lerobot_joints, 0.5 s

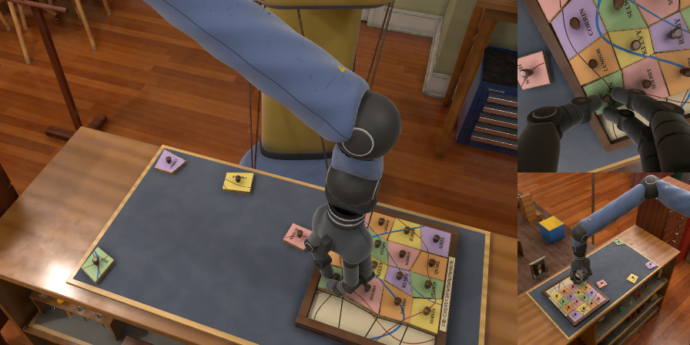R joints 96 18 -113 82 -69 8 113, 857 -50 850, 0 0 -100, 75 66 0, 6, tips 0 -14 176, 15 19 178, -15 9 176. Torso joints 712. Base. Camera 1330 -193 1646, -68 1 -74, 1 100 0
{"j1.pos": 95.6, "j2.pos": 17.9, "j3.pos": -113.4, "j4.pos": 81.7, "j5.pos": -69.2, "j6.pos": 8.3, "j7.pos": 112.6, "grip.pos": 4, "thumb_x.pos": 0.0, "thumb_y.pos": -14.3, "thumb_z.pos": 175.9, "index_x.pos": 15.2, "index_y.pos": 19.5, "index_z.pos": 177.7, "middle_x.pos": -15.2, "middle_y.pos": 9.0, "middle_z.pos": 176.1, "t1.pos": 711.7, "forward.pos": 0.0, "left.pos": 0.0, "turn_left.pos": 0.0}

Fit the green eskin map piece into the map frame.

{"j1.pos": 95.8, "j2.pos": 18.0, "j3.pos": -113.2, "j4.pos": 81.8, "j5.pos": -69.5, "j6.pos": 8.4, "j7.pos": 112.6, "grip.pos": 13, "thumb_x.pos": 0.0, "thumb_y.pos": -21.2, "thumb_z.pos": 176.1, "index_x.pos": 15.2, "index_y.pos": 20.5, "index_z.pos": 178.0, "middle_x.pos": -15.2, "middle_y.pos": 19.1, "middle_z.pos": 177.9, "t1.pos": 711.7, "forward.pos": 0.0, "left.pos": 0.0, "turn_left.pos": 0.0}
